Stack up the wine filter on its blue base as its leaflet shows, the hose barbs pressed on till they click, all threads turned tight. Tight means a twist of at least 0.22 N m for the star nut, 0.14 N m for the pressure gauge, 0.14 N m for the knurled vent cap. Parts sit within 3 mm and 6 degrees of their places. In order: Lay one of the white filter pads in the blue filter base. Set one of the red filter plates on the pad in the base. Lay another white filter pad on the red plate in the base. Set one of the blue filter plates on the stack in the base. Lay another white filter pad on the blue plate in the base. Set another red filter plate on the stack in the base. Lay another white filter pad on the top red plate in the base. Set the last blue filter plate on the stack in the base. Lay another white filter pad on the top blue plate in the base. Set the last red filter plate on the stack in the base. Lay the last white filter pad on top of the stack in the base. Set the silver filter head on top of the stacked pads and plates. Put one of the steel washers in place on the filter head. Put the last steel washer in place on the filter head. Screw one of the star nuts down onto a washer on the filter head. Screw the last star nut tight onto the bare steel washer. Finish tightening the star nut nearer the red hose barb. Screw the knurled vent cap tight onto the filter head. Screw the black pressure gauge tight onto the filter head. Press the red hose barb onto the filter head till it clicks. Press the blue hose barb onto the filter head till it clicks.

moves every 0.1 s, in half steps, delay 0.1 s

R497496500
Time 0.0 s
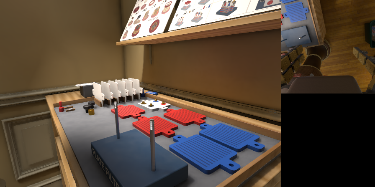C513 R524474277500600500539500408132e447333285

R487498515
R472500537500498500500
R454502567
R442504587500496500500
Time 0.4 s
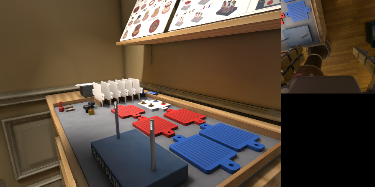C513 R521474282500600500539500408132e446333286

R434506599500496500500
R432506600500496500500
R434506599501496501500
R432508598503496500500
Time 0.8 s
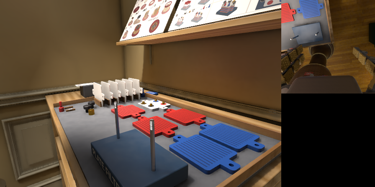C513 R507476305500600499542499409132e437330295

R435508597503494500500
R434506599
R434506599503496503500
R434506599503496503500
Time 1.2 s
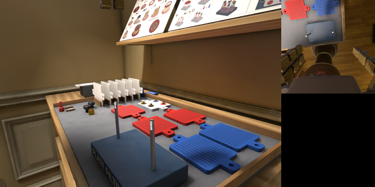C513 R494478326501600499545498410132e431329302

R435508597503494503500
R435508597
R435506597503496500500
R434506599503496500500
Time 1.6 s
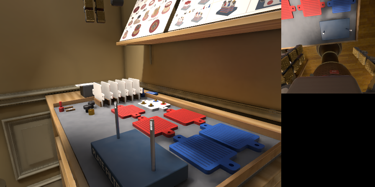C513 R483480344500600499547499412132e428329308

R434506599504494501500
R435508597
R438508594503496503500
R439506590503496503500
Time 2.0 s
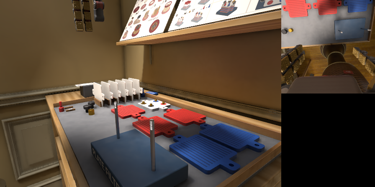C513 R470482365501600499550499413132e425330317

R448504577503496503500
R461502556
R478500531
R491498510
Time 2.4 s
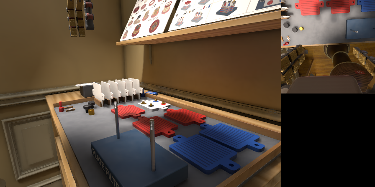C513 R461483380500600499551499414132e423332326

hold
hold
hold
hold
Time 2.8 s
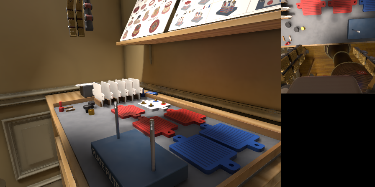C513 R461483380500600500551500414132e423333326

R497496497
R498494496
hold
hold
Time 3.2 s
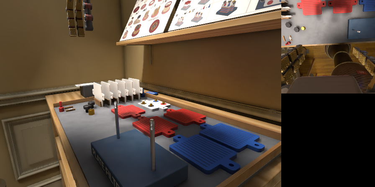C513 R460483380500600500551500414132e422333326

hold
R497500500501500499500
R491512519504498493500
R484526539509498484500
R480542562514500475500
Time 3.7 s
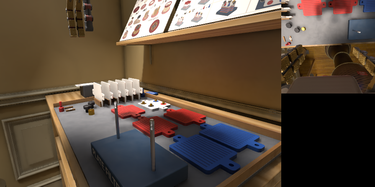C513 R460485383503600502552500415132e421334329

R475550577518500471500
R471552581520500472500
R471548578521498473500
R472548577521498473500
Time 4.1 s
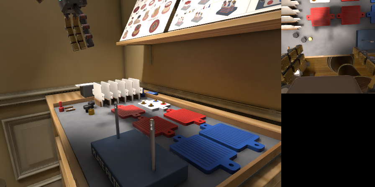C513 R455496399522597512551498414132e416343338

R472550577522498472500
R472552580522498469500
R471554584522498469500
R471554590524498467500
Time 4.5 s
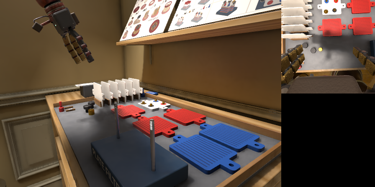C513 R450507415541588524552499414132e407364340

R471556590524498467500
R471556590524498467500e463608563
R471554590524498467500
R470554588524496467500
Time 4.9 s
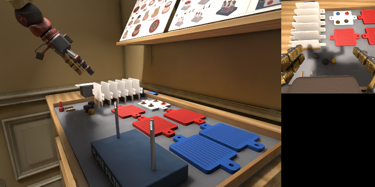C513 R445519434560573534551499414132e399386351

R471548581522496469500
R474540565520498475500
R482528548517498481500
R489516530512498487500
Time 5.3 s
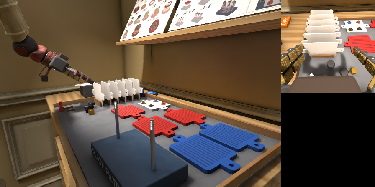C513 R440529449571556542551499414132e393404359

R497504513
hold
hold
R500496497500498500500
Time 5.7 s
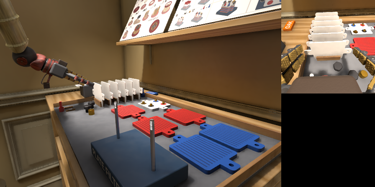C513 R439531454574550545552500414132e391411361

R506500502
R518508513
R527514518
R527514518
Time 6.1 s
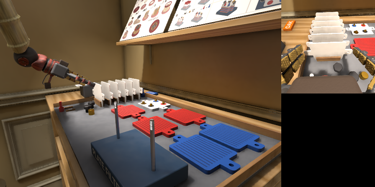C513 R441532455574550545552500415132e392412362

R522512511
R519508509503498500500
R514506505
R506500502
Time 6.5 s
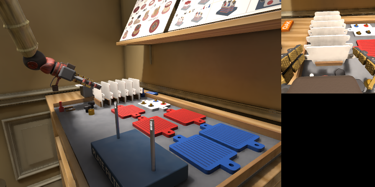C513 R446536458574550545552500415132e395416365

hold
hold
R500496497500500500483
hold
hold
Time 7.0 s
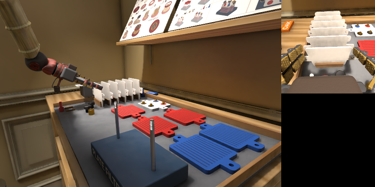C513 R447536459574550546553500415132e396417365

hold
hold
hold
hold
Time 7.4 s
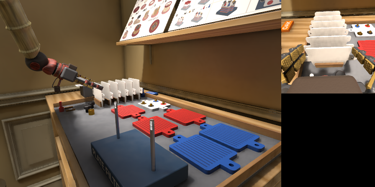C513 R447536459574550546553500415125e396417365

hold
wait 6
R498494496
hold
hold
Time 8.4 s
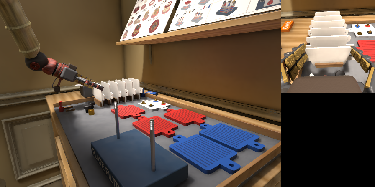C513 R447536459574550546553500415119e396417365

hold
R500484497
R500472497
R500460497
R501458493499502501500
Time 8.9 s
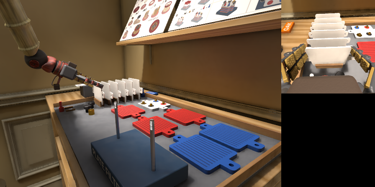C513 R447533459573550546553500415119e396415364

R509466481491502513500
R518478465482502527500
R524484455475500537500
R524486449475500540500
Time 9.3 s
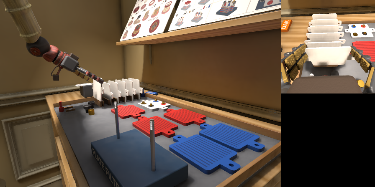C513 R450528453565565540553499415119e401400360

R525486447475502540500
R528488442474502538500
R532486437474502538500
R536484433475502540500
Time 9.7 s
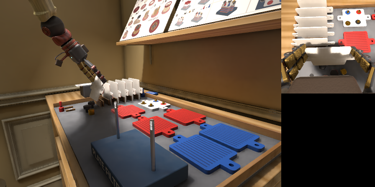C513 R456525442544585527553500415119e411383361

R537484431478500537500
R537486431479500532500
R537488428479502530500
R539488425478502531500
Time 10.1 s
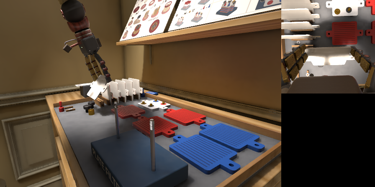C513 R463523428523596515553500415119e426368365

R542488420478500531500
R546488412479500532500
R548486404479500532500
R552486399481500531500
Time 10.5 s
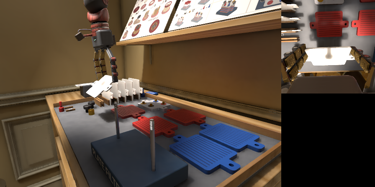C513 R471522413503600502553500415119e437364363

R553486398480500528500
R553488400482500527500
R555488402482500524500
R555490399483500522500
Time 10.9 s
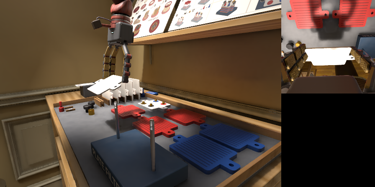C513 R482519393483598491553501415119e451364355

R556488400486500519500
R555490399487500518500
R556492397488500516500
R556492397488500513500
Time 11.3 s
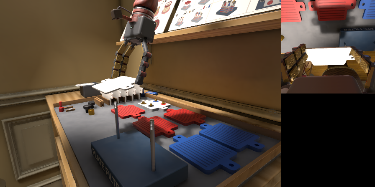C513 R493518373470594482553501415119e464367347

R555494399488500513500
R556496400489500512500
R554500403491500510500
R547508416493500507500
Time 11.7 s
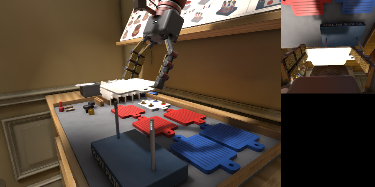C513 R504517353461589477553501415119e474371338

R534518434495498506500
R519528461
R506534484497500500500
R500522497
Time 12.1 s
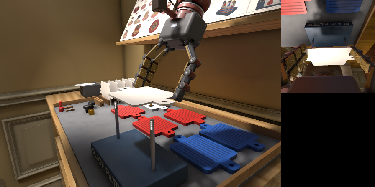C513 R510523341457587474553501415119e483378332

R499508499
hold
hold
hold
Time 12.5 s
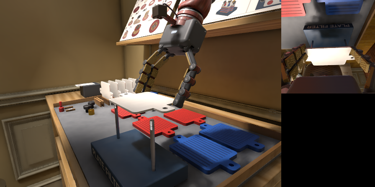C513 R510524342458587474553500415119e483379332

hold
R484500488
R470504476
R464504471
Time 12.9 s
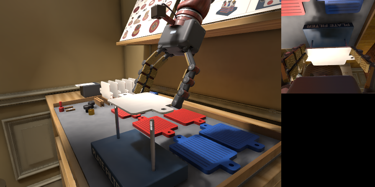C513 R508525340457587474553500415119e482378331

R473502476500500503500
R484500485
hold
Re510502506
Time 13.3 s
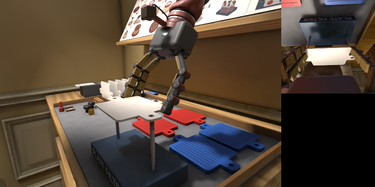C513 R504526337456586474553501415119e482378330

hold
hold
hold
R498500496
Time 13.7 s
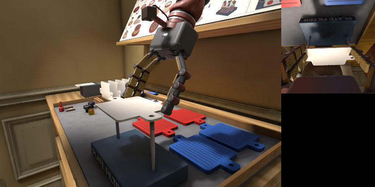C513 R504526337456586474553501415119e482377331

R500504497
R500508497
R500508497
R499508499500500497500
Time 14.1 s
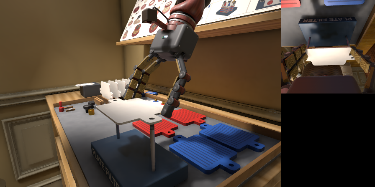C513 R504527337456586474553501415119e483378331

R499506499
R497506497
R498506496
R500508497
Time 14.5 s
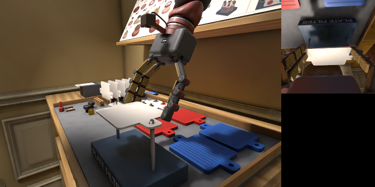C513 R504529337457586473553500415119e483380331

R500508497
R499508499
R499506499
hold
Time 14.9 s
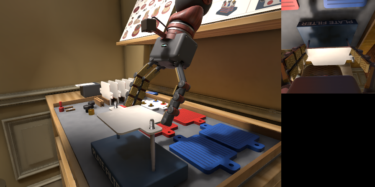C513 R504531337457586473553500415119e484381332

hold
hold
R498520496
R498542496
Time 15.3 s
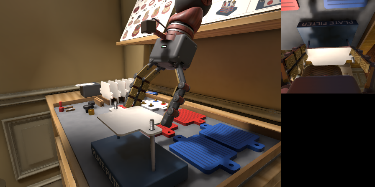C513 R504533337458587474553500415119e485383332

R498558496501500499500
R500554497505500494500
R497538497509500487500
R497520497513500479500
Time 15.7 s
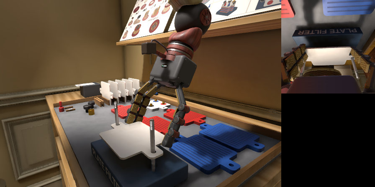C513 R504544337459588475553500415119e487390333

R497508497513500482500
R498508496508500488500
R500506497504500496500
hold
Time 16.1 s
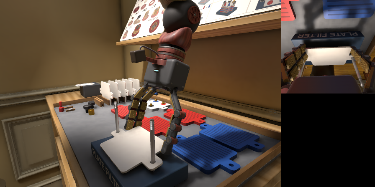C513 R504546337469593481553500415119e485386331

hold
hold
R497496497500500500513
hold
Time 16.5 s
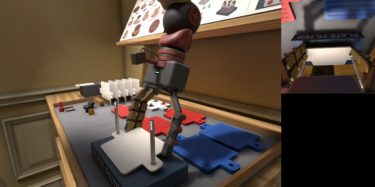C513 R504547337469593481553501415119e485387331

hold
hold
hold
hold
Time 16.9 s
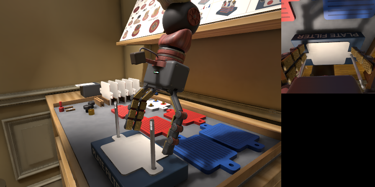C513 R504547337469593481553501415129e485387331

hold
hold
R506476505
R514458518503500497500
R523464550505500491500
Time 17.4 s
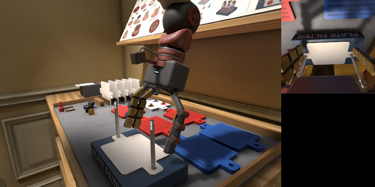C513 R504546337469593481553501415132e485386331

R523486579508500485500
R526502603512500481500
R528506610513500479500
R529508612516500479500
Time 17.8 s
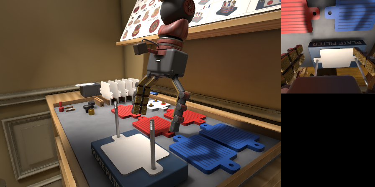C513 R509542352477596486553500415132e481383337

R529506609516500479500
R529506606516500479500
R526506600514500481500
R519504581512500484500
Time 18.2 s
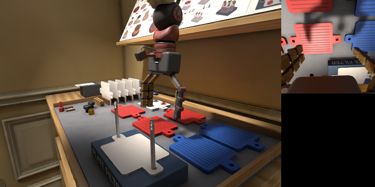C513 R516544375492599494553500415132e476385347

R515500556508500488500
R507498528505500494500
hold
hold
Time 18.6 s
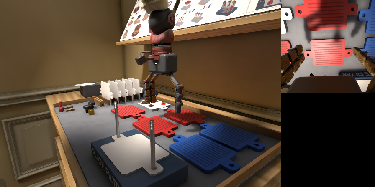C513 R519545388500600499553499415132e474388352

hold
R498520496
R500542497
R498550496
